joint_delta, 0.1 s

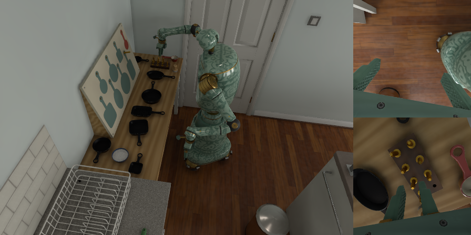R joints 96 65 -89 91 119 -99 -107, 529 -409 919, 8 4 -100, -30 -95 -6, 25. L joints -42 24 34 124 72 -99 5, 159 456 696, 2 -1 -100, -24 -97 0, 110. Torso joints 272. Base. Camera 152 1544 2218, 7 -67 -73, -99 -14 4

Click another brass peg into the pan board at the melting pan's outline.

R473508489476493493472500 B500500500
